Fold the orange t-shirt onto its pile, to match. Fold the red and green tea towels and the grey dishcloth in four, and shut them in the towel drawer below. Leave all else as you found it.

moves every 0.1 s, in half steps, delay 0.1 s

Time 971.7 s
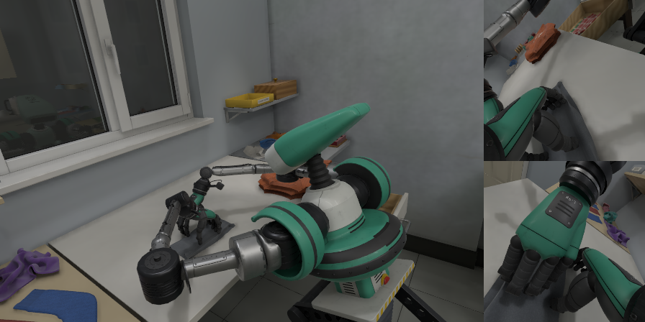C520 R438661500503600498430500429073t515503624i521591625m504591625r487592621l473589609e535617526 L453661486496600505433501425073t515497624i521409625m504409626r487408622l472407608e441617385

R500508500 L500508500
R500508500 L500508500
R502508499 L500508500i499500500
R500508500 L500508500
R500508500t501500500 L500508500
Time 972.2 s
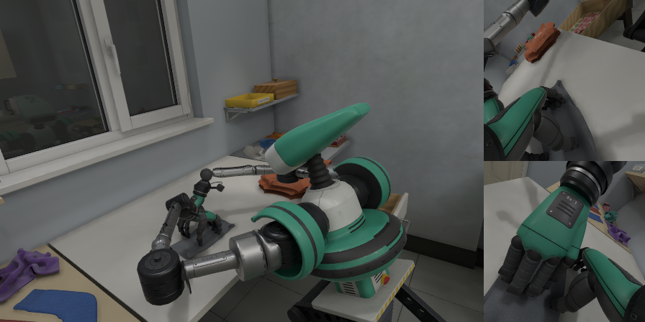C520 R438662500502600498430500429074t514503624i521591625m504591625r487592621l473589609e535618526 L453662486496600506433502426074t515498624i521409625m504409626r487408622l472407608e441618384

R500510500
Rt501500500 Lt501500500
R500508500
Li500500501
Rt502500500m501500501
Ri499500500 Lt501499500
Li501500500
hold
Rt501501501
hold
Li500501500
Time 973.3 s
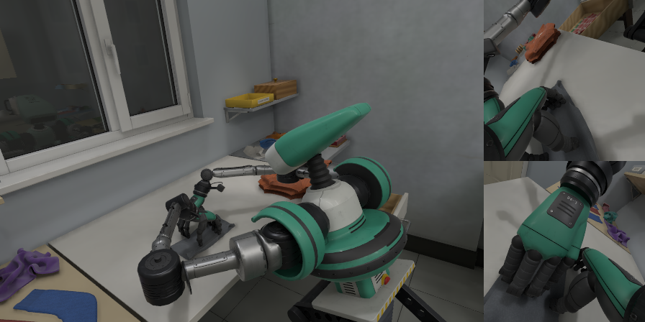C520 R437662500502600498430500429074t515502625i520591625m504591625r487592621l473589609e535618526 L453662486496600506433502425074t515498624i521408626m504409626r487408622l472407608e441618384

hold
Ri501500500m500501501
Rt500501500i501498500m500499500r500496500l499500500
Rt500506500i500496500m500498500r500494500l500498500 Lt501499501
Rt500508500i500495500m500497500
Rr500496500l500500499
Ri500496500m500496500r500497500l499500499
Rt500503500r500496500l499500499 L499508498498502501500t500498500i500502500m500501500r500504500l500504501
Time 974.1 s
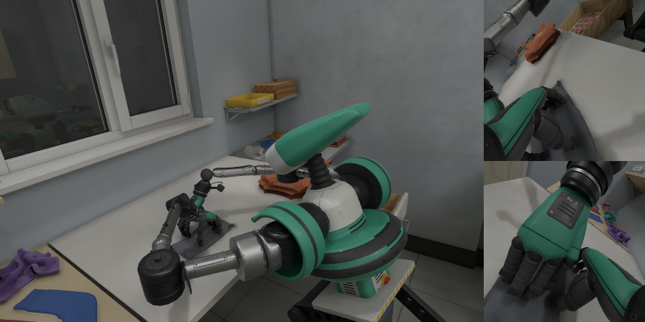C520 R438662500502600498430500429066t515506625i521587625m504589625r487585621l474583611e535618526 L453662486496600506433502425074t515497625i521409625m504409626r487408622l472407608e441618385

Rm500497500l499500498 Lt500494500i500504500m500502499r500506500l500505501
Rt500501500m500498500r500497500 Lt500490500i500506500m500503499
Rl499500498 L498506501m500503500l500502500
Lt501494500i500506500r500503500l500502500
Rr500499500 Lt501498500m500503501r500504500l500504500
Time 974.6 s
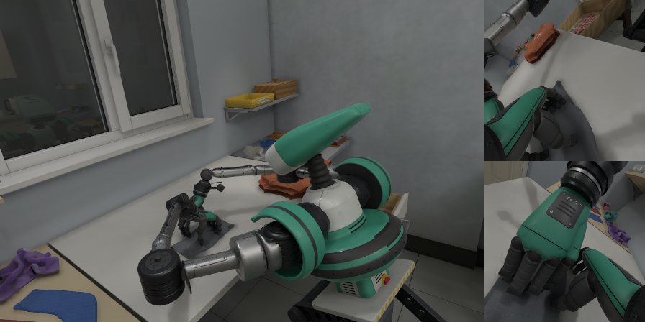C520 R438662500502600498430500429065t515506625i521586625m504586625r487581621l473582609e534618526 L453662486496600506433502426063t515490625i521412625m504412625r487415622l472413609e441618385

Rt500501500i500499500 Lm500503500r500505500l500504500
Li500504501l500503500
Lt500500499m500502500r500503500l500502500
Lt500501500
L499508498l500501500
Lr500501500l500501500
Rt501500500i500500501r500501500l500501500 Li501502500r500499500l500499500
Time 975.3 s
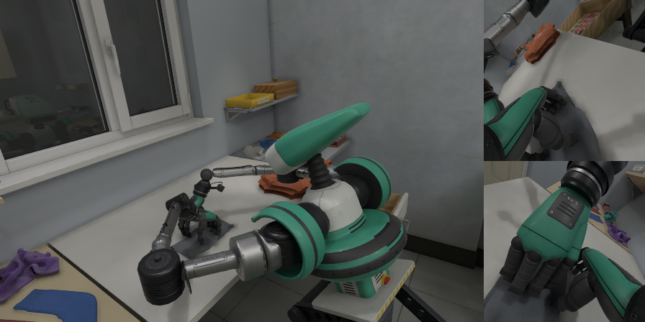C520 R438662500502600498430500429065t515506624i521586625m504586625r487580621l473582609e534618526 L453662487496600506433502426061t515491625i520413626m504416625r487421622l472419609e441618385

Rt500502500r500506500l500506500 L497508499500500500500m500499500r500496500l500496500
R499510503t500504500i500497500r500501500l500501500 Lt500501500i501501500m500498500r500494500l500494500
R499510503500500500500t501509500i500494500m500498500r500498500l500498500 Lt500499500m500501500r500497500l500498500
Rt501518499i500490499m500496500 Lt500498500r500502500l500502500
Rt502529496i500484498m500492499r500497500l500497500 Lt501490499i500506500m500504499r500504500l500504500
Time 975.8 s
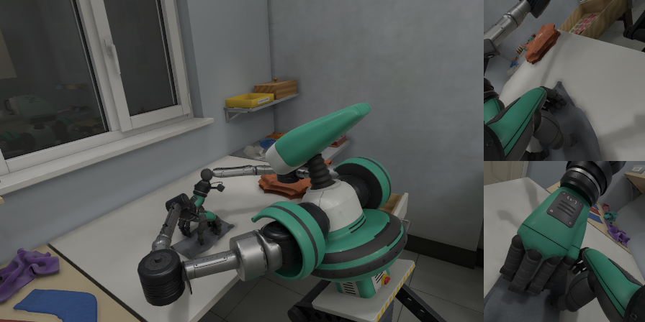C520 R438662500502600498430500429056t515511624i521582625m504584625r487581621l473583609e535618526 L453662486496600507433503426061t515490625i521413625m504416626r487417622l472415609e441618384

R500510500t502529495i500483498m500490499r500495500l500496500 Lt501479497i500512499m500506499l500503500
R500508500498500501500t501519496i500487498m500490499r500492500l500492500 L499510498499500498500t502469494i500518499m500509499r500503500l500503500
Rt500506499i500492500m500491500r500489500l500490500 Lt502473494i500518498m500510499r500506500l500506500
R499506503t499497501r500490500l500490500 L497508499t501485496i500514498m500510499r500509500l500509500
R500508500t499494502i500501501r500495500l500495500 Lt500496500i500510499m500509500r500511500l500510500
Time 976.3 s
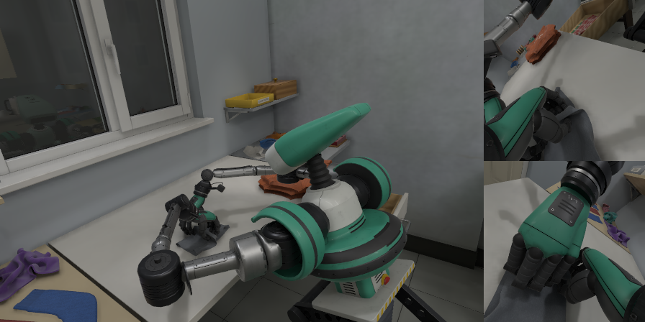C520 R438663500501600497430499429014t517537621i521563624m504570624r487569622l473571609e535619527 L453662486497600507433504426013t517458619i521432624m504429624r487425622l472423609e441618384

R500508500500498500500t499490503i500505501m500500501r500501500l499500500 Lt499504502i500504500r500509500l500509500
Rt499488503i500508502m500502501r500504500l500504500 Lt499507503i500501501m500502500r500504500l500504500
R500510500500500500500t499491503i500505502m500500501r500501500l500501500 L500508500500500500500t499511503i500498501m500499500l500501500
Rt499492502m500499500 Lt499513504i501497502m500498501r500498500l500498500
Rt499495502m500499500 Lt499508503m500500501r500501500l500501500
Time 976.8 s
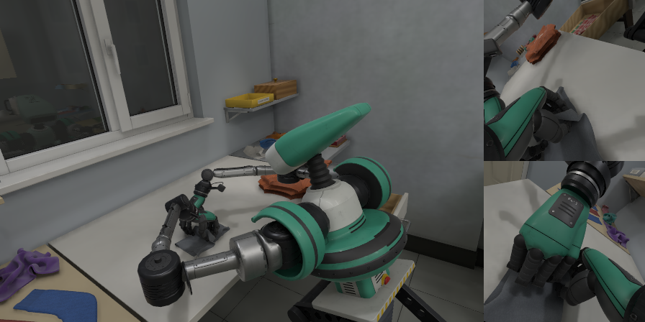C520 R438662500501600496430498429024t516530623i521568625m504570625r487569622l473571609e535619527 L453662487497600508433504426018t515467622i520435624m504433624r487432622l472430609e441618384

R499512503t499497501i500499500r500496500l500496500 L497510499t500504502m500499501r500504500l500504500
R500510504t500508499i500494499m500497500r500495500l500495500 Lt501494499i500501500m500502500r500505500
Rt501518494i500489497m500494498r500495500l500495500 L499510498499500498500t502485495i500507498m500505498r500504500l500504500
R499510503498500501500t502525490i500485495m500492497 Lt503476490i499512496m500508497
Rt502520492i499488496m500493498r500497500l500497500 Lt502479492i499512497m500507498
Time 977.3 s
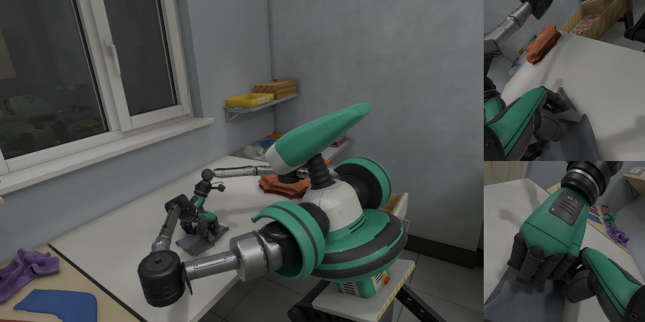C520 R438663500501600496430497429003t516544619i521559623m504564623r487564622l473566609e535619527 L453663487498600508433505426003t516456620i521440623m504437623r487437622l472435609e441618384

Rt502513495r500497500l500497500 L497506499r500501500l501501500
R500506500m500497500 L497506499500500500500m501504499r500502500l501502500
R500508500t502514494i500489497m500496499r500497500l500497500 Lt502486494i500511497m501506499r500503500l500503500
R500510500i500488497 Lt502485493r500503500l500503500
R500510500500500500500t502515493m500495499r500498500l500498500 L500510500i500512496r500503500
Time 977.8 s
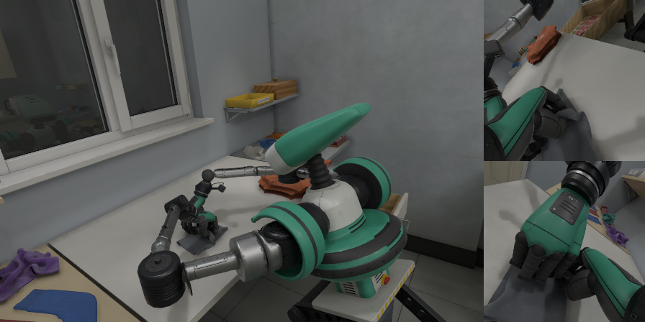C520 R438663500500600495430497429001t516544620i521559624m504561623r487560622l473561609e536619527 L453662486498600509433505426000t516455620i520440624m504440624r487440622l472438609e441618383

Rt502516493i500487496r500498500l500498500 Lt502484492i500512496m500506498r500503500l500502500
Rm501495499 Ll500502500
Rt502517492m501495498r500498500l500498500 Li500512496
R501510502t502518492i499487496m501494498 L499508498t502483492
Rm500494498 Li499513496m500506498
Rr500499500
Rt502519491i498486495m500494498r500498500l500499500 Lr500501500l500501500
Rm500493498l500498500 Lt502482491m500506497
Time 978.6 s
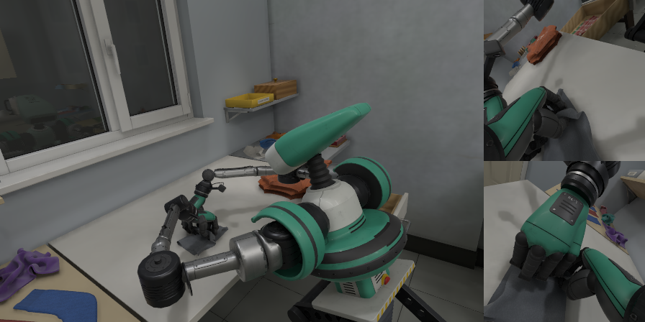C520 R438663500499600495430496429001t516544621i521559625m504560624r487556622l473558609e536620528 L453662486498600509433505426000t516455621i520440624m504441624r487443622l472441609e441618383

Li500514495
Ri500485495
hold
R499506503t503520491 L498506501
R499500503r500499500 L499498498
R501488502t502521490i499485494m501493497l499499500 L499488498
R501474502t502521490i498484494 L500476500r500501499
R500460500502498499500r500499500 L501464502498500501500m501506498
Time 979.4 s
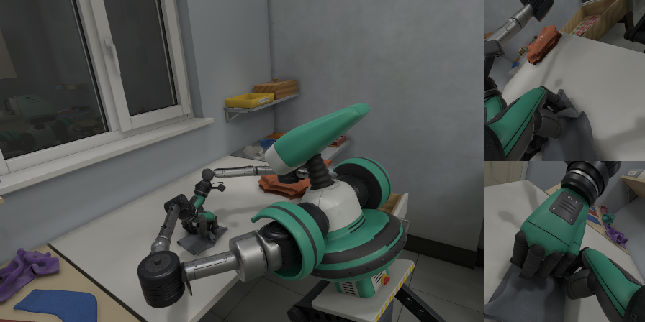C520 R438661500500600495430497429000t517544622i522558625m504559625r487554622l472556609e536618528 L453661486498600508433505426000t516455621i521440625m504441624r487443622l472442609e441618384

R500456500 L500456500l500501500
R501456497501500497500l500499500 L502454499498500501500
R500454500m500493497 L502454499498500501500m500506497
R499454498501500497500 L502454499496500501500
R502454499e496466491 L502454499t502481491
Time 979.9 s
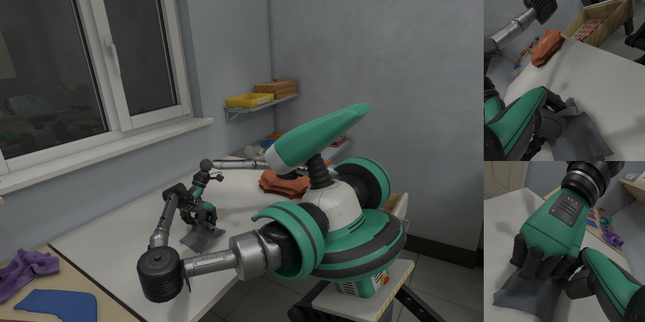C520 R438650500501600496430498429000t516544622i520559625m504559625r487553622l472555609e534613525 L453650486497600507433503426000t516455621i521440625m504442624r487444621l472443609e441615385

R502456499502500499500e497460493 L502454499499500503500
R504454499502500499500e497462493 L504454499
R504456494 L506456498498500501500m501507498r500501500
R505454496 L506456498i499515495
R509456495502500499500 L509456495498500501500m501507497e501482502
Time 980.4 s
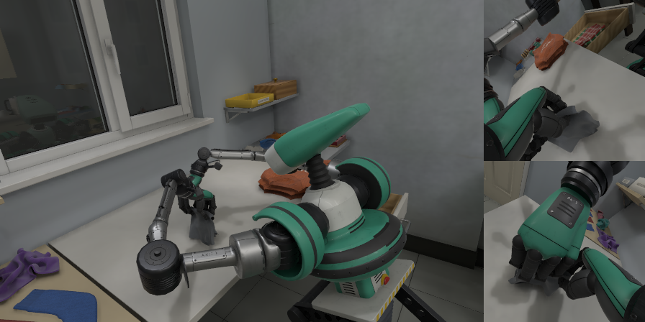C520 R438638500502600497430500428000t516544622i520559625m504558625r487553622l472555609e534604524 L454638486496600505433501426000t517454621i521440625m504441625r487445621l472443609e440612387

R510456492 L510456492t502481491l500501500
R513456489 L513456489t502480490i500516494r500501500
R513458489 L515458488m500507497
R513462491 L515460490498500501500
R513464491e509474501 L513464491
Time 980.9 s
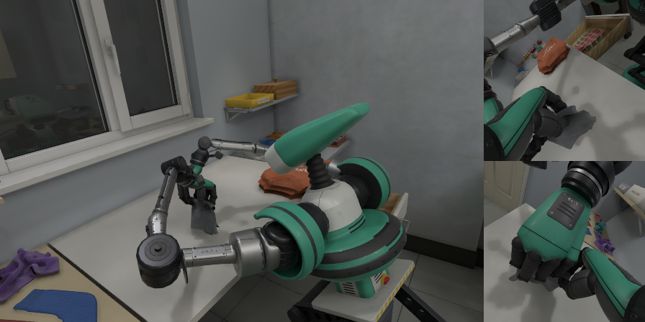C520 R441627497503600498430501428000t516544622i520559625m504558625r487553622l472555609e535599524 L457627483495600505433501426000t516455621i521440625m504442625r487445621l472444609e441608388

R512474491e509474501 L512472491
R508480493e508476499 L508480493
R505490496e504490500 L505490496
hold
hold
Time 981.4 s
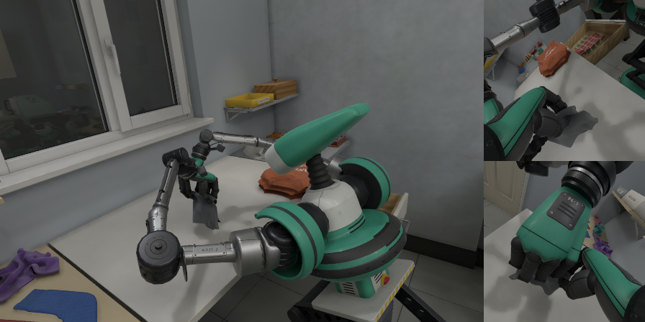C520 R443622496503600498430501428000t516544622i520559625m504558625r487553622l472555609e537595524 L459621482495600504433500426000t516455621i521440625m504442625r487446621l472444609e441607388

hold
hold
hold
hold
hold
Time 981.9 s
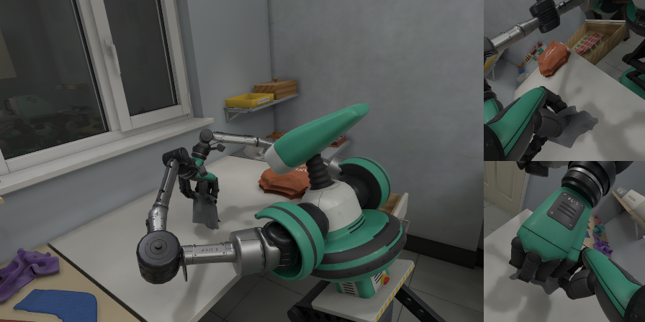C520 R443622496503600498430501428000t516544622i520559625m504558625r487553622l472555609e537595524 L459621482495600504433500426000t516455621i521440625m504442625r487446621l472444609e441607388

hold
hold
hold
B495500501
B486499502
B475498503
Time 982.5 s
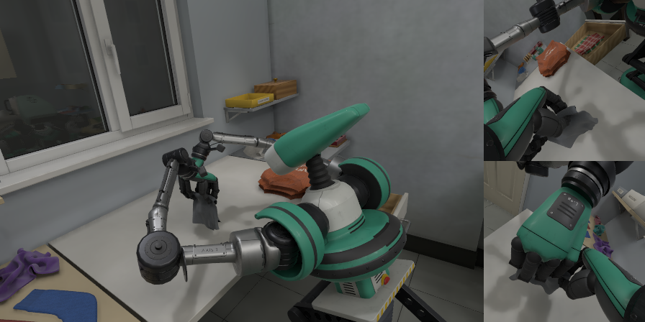C520 R444623494503600498430501428000t516544622i520559625m504558625r487553622l472555609e539595522 L460622480496600504433500426000t516455621i521440625m504442625r487446621l472444609e442607386

B465496504
B455495506
L504498499501500502500 B446495507
B440495508
B435494508
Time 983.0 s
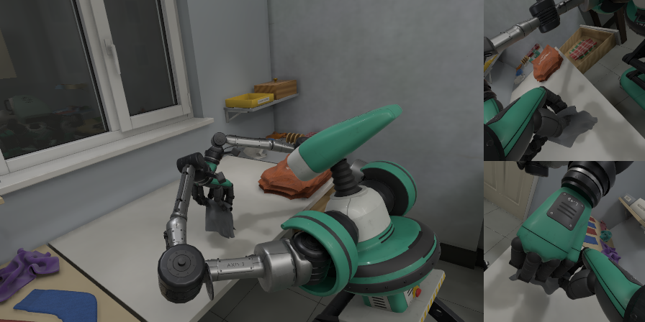C520 R461622475503600498432501427000t516544622i520559625m504558625r487553622l472555609e555595505 L477622462495600504435500424000t516455621i521440625m504442625r487446621l472444609e461607368

L503498497 B431493509
B429493509
B430493509
B432493509
B436494508
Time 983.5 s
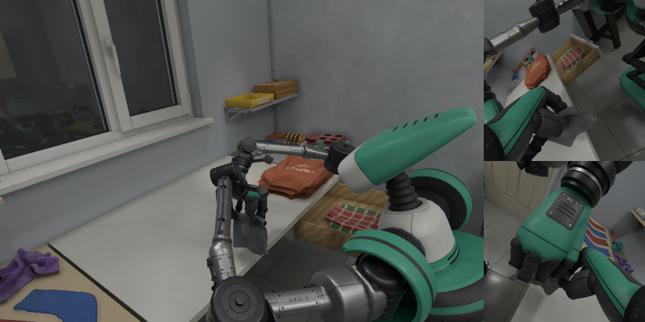C520 R487622448503600498434501425000t516544622i520559625m504558625r487553622l472555609e579595482 L504622435494600504437500422000t516455621i521440625m504442625r487446621l472444609e490607341

B442495507
B450495506
B458496506
B468497504
B479498503
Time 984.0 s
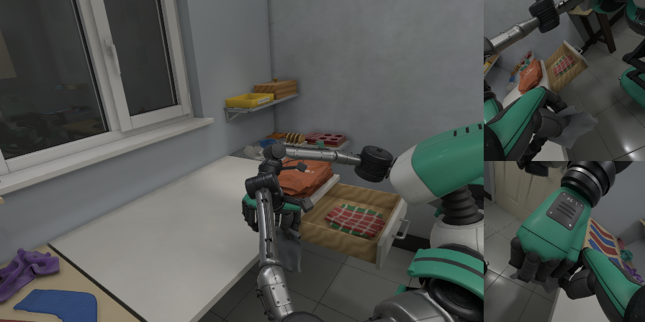C520 R505621430503600499436501423000t516544622i520559625m504558625r487553622l472555609e596595466 L522621417494600504439500421000t516455621i521440625m504442625r487446621l472444609e511607323

hold
B498495500
B502486497
B502473496
B503462494
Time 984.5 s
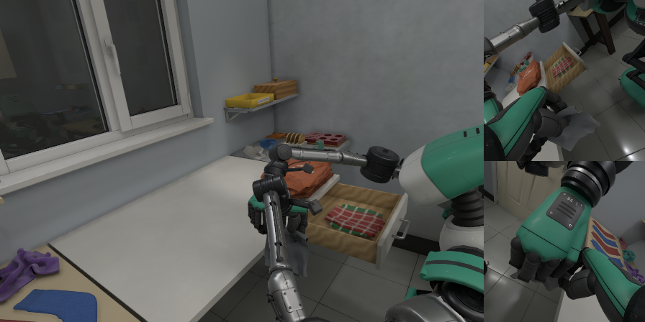C520 R510622433503600499436501423000t516544622i520559625m504558625r487553622l472555609e602595469 L526622421495600504439500421000t516455621i521440625m504442625r487446621l472444609e516607326

B503452493
B505445492
B505438491
B505434490
B505431489
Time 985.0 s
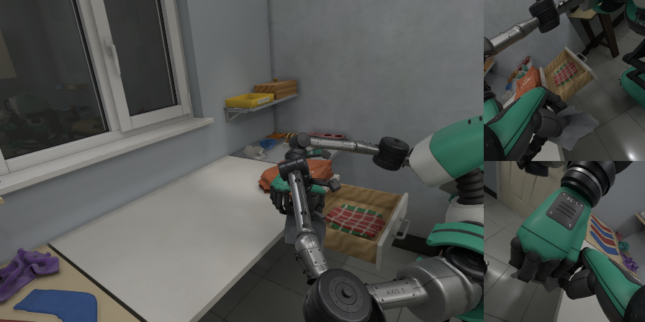C520 R530622460503600498433501425000t516544622i520559625m504558625r487553622l472555609e623595493 L546622447495600504436500423000t516455621i521440625m504442625r487446621l472444609e533607353

B505430489
B505432490
B505436491
B505442491
B504450492
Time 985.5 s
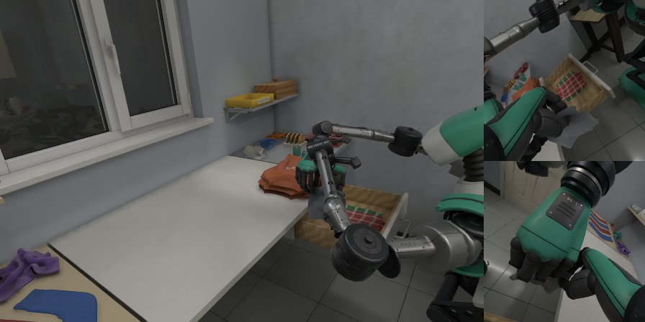C520 R555622491503600498431500428000t516544622i520559625m504558625r487553622l472555609e649595520 L571622477495600504434499425000t516455621i521440625m504442625r487446621l472444609e553607383

B503460494
B502470496
B501481497
hold
hold
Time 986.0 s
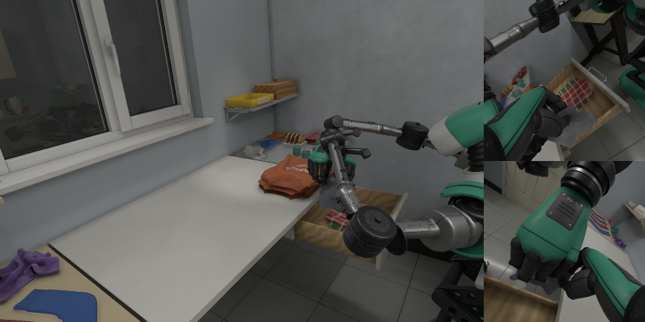C520 R566622503502600498430500429000t516544622i520559625m504558625r487553622l472555609e660595530 L581622489495600504432499426000t516455621i521440625m504442625r487446621l472444609e562607395

hold
hold
hold
hold
hold
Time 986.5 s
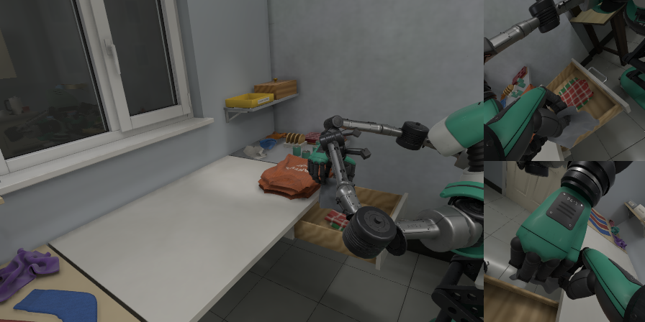C520 R566622503503600498430501429000t516544622i520559625m504558625r487553622l472555609e659595530 L581622489495600504432499426000t516455621i521440625m504442625r487446621l472444609e562607395

hold
hold
hold
hold
hold
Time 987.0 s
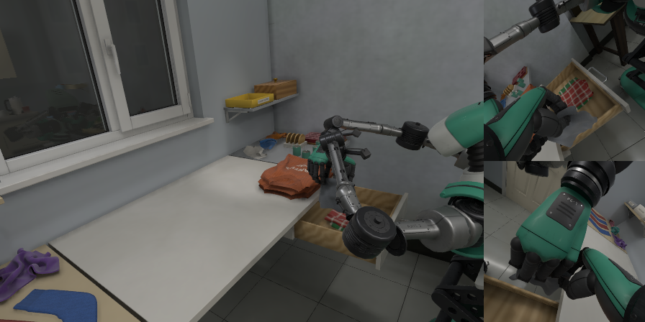C520 R565622503503600498430501429000t516544622i520559625m504558625r487553622l472555609e659595530 L581622489495600504433500426000t516455621i521440625m504442625r487446621l472444609e562607395

hold
hold
hold
hold
hold
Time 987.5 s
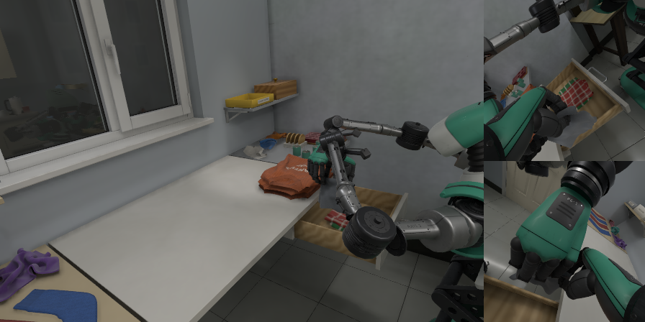C520 R565622503503600498430501429000t516544622i520559625m504558625r487553622l472555609e659595530 L581622489495600504433500426000t516455621i521440625m504442625r487446621l472444609e562607395

hold
hold
hold
hold
hold
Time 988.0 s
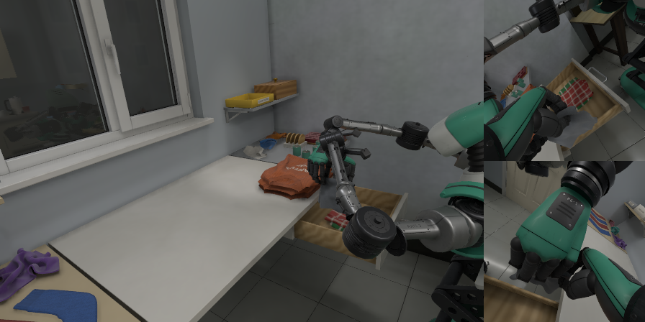C520 R565622503503600498430501429000t516544622i520559625m504558625r487553622l472555609e659595530 L581622489495600504433500426000t516455621i521440625m504442625r487446621l472444609e562607395

hold
hold
R508500510 L508500510
R517504521 L517504521
R527508537 L527508537
R536510548 L535510547
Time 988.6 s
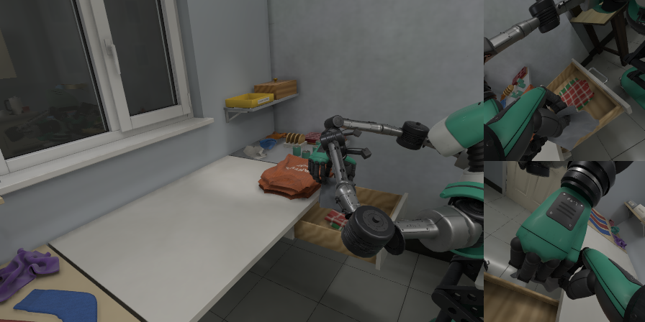C520 R567622505503600498430501429000t516544622i520559625m504558625r487553622l472555609e662596534 L583622491495600504433500426000t516455621i521440625m504442625r487446621l472444609e561607399

R544514558500502500500 L544512558
R548516563e553510548 L549516565e497490559
R551520566e554510546 L550520569503502501500e500488562
R551522566497500499500e550516541 L549522567
R549524565e550520536 L549524567
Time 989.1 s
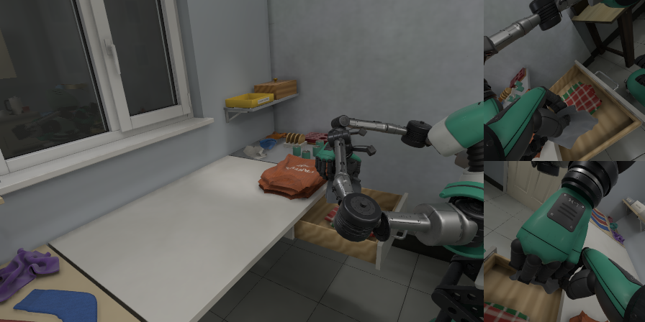C520 R579627521502600498429500430000t516544622i520559625m504558625r487553622l472555609e675599546 L594627507495600504432499427000t517455621i521440625m504442625r487446621l472444609e561604414

R549524565e551516532 L549524567
R549526565 L549524565
R549526565 L549526565
R549528565 L549530565
R549530565 L549532567
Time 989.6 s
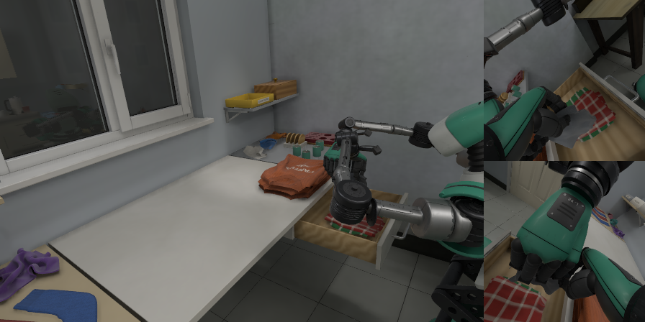C520 R591633538502600497429500430000t516544622i520559625m504558625r487553622l472555609e687604554 L607633525495600504432499427000t517455621i521440625m504442625r487446621l472444609e564604432

R549534567e543516518 L550532569502498499500e524502568
R549536565500498500500 L549536567e530496566
R546538564 L546538564503498501500e530502561
R544542558 L545542560
R541550551501498497500 L539550551
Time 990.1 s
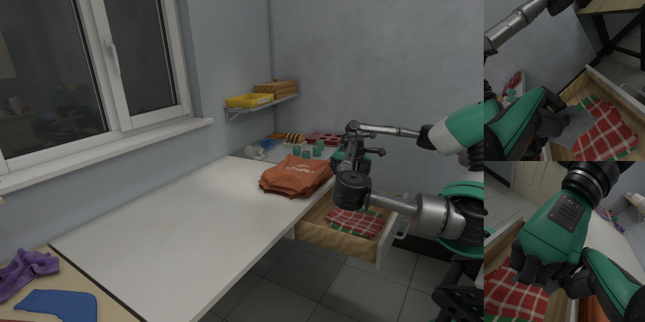C520 R603643555502600497430499429000t516544622i520559625m504558625r487553622l472555609e698609558 L619643542495600504433500426000t517455621i521440625m504442625r487446621l472444609e571605449

R534550545 L532552545
R526554535 L526554535
R520556524 L521556526
R515546516 L515546516e510514515
R511534511 L508534510
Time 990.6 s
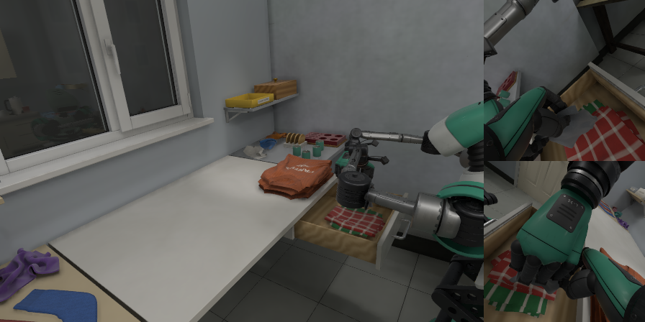C520 R611657565503600497430500428000t516544622i520559625m504558625r487553622l472555609e702616559 L626657552495600504433500426000t517455621i521440625m504442625r487446621l472444609e576611457

R506516504 L503516503
L502506499
hold
hold
hold
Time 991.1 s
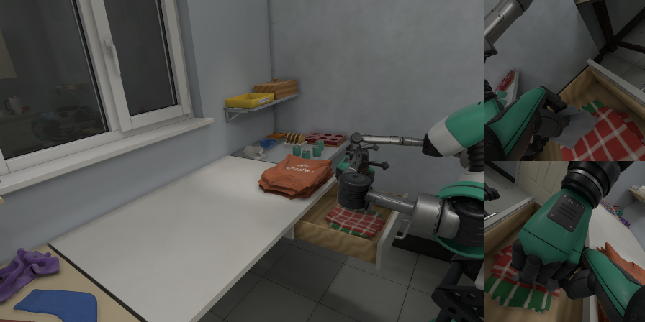C520 R612660566503600498430500428000t516544622i520559625m504558625r487553622l472555609e703617559 L627660552495600505433500426000t517455621i521440625m504442625r487446621l472444609e576612458

hold
hold
L500498500
hold
R500500500
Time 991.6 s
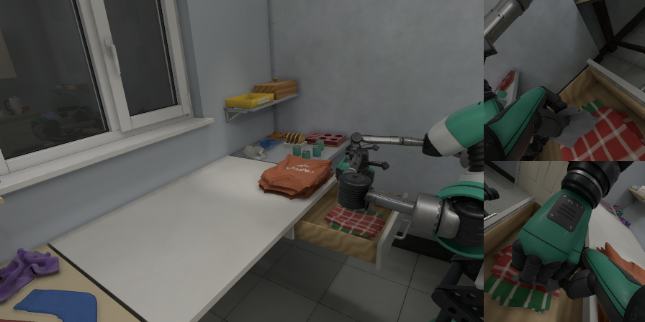C520 R611660566503600498430500428000t516544622i520559625m504558625r487553622l472555609e703617559 L627660553495600505433500426000t517455621i521440625m504442625r487446621l472444609e576612458

hold
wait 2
R500502500 L500504500
R501508502 L501508502
R501514502 L501514502
R499518503 L501518502
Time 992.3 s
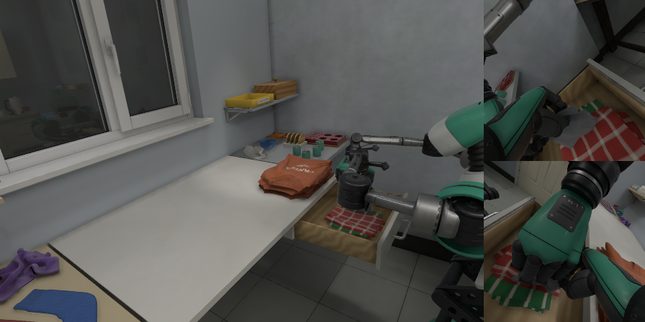C520 R611661566503600498430500428000t516544622i520559625m504558625r487553622l472555609e703618559 L627661553495600505433500426000t517455621i521440625m504442625r487446621l472444609e576613458

R498522501502500499500e498500501 L498522501501500497500
R499524496503500497500 L497524499505500496500
R495524493507500495500 L495524493507500495500
R491520488509500495500 L491522488507500495500
R487516483508500493500i500483494 L487518483506500493500
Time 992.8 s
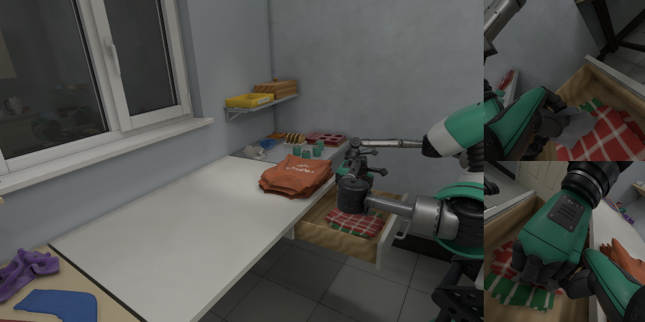C520 R611667566505600501430504429000t516544622i520559625m504558625r487553622l472555609e701618559 L627667553497600508433504426000t517455621i521440625m504442625r487446621l472444609e574617456

R486514482506500493500 L486514480508500493500
R483510479506500493500m501493497 L485510478508500493500e478510466
R482508477508500493500t502522489m501492497r500499500 L484510476508500493500
R482506477508500493500 L482508477506500493500
R483510479508500493500 L483508479506500493500
